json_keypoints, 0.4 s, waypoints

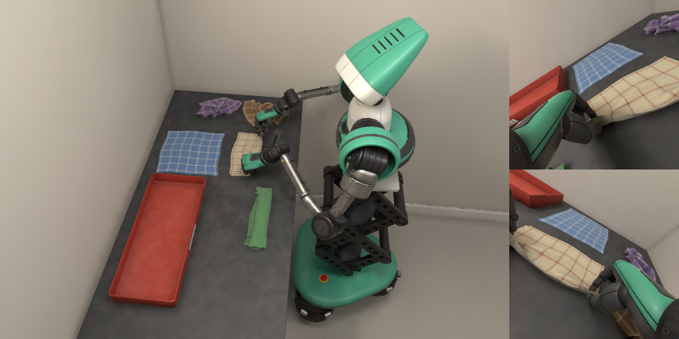R 435 -204 871, 10 19 -98, 99 0 11, 0, tips 15 39 124, 16 55 125, 7 44 67, -10 42 60, -21 41 54. L 456 18 871, 9 -17 -98, -100 0 -9, 0, tips 16 -39 124, 17 -55 125, 7 -44 66, -10 -42 58, -22 -40 53. Base. Camera 272 1253 2229, 9 -67 -74, -99 -13 0
{"right": {"points": [422.6, -226.8, 988.2, 425.2, -204.4, 869.9, 445.1, -204.3, 872.0], "thumb": [15.2, 38.8, 123.6], "index": [16.3, 55.0, 125.0], "middle": [6.6, 44.2, 67.4], "ring": [-9.8, 42.0, 59.8], "little": [-21.4, 40.8, 53.7]}, "left": {"points": [445.0, 38.8, 988.8, 446.3, 18.0, 870.2, 466.2, 18.1, 872.1], "thumb": [15.8, -39.1, 123.6], "index": [16.6, -54.8, 124.5], "middle": [6.7, -44.2, 65.6], "ring": [-9.6, -41.5, 58.4], "little": [-21.5, -40.5, 53.0]}, "base": [0.0, 0.0, 0.000]}

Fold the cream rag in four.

{"right": {"points": [418.5, -226.5, 987.6, 415.1, -204.3, 868.9, 442.8, -204.2, 871.4], "thumb": [15.1, 31.0, 123.8], "index": [15.7, 62.8, 125.2], "middle": [6.6, 44.5, 70.9], "ring": [-9.8, 41.9, 63.9], "little": [-21.4, 38.9, 58.9]}, "left": {"points": [438.5, 38.4, 989.8, 434.6, 17.5, 870.9, 462.9, 17.6, 873.3], "thumb": [15.0, -31.4, 124.2], "index": [15.8, -62.6, 125.2], "middle": [6.2, -44.3, 71.6], "ring": [-9.6, -40.5, 64.6], "little": [-21.3, -39.3, 59.8]}, "base": [0.1, -0.2, 0.000]}
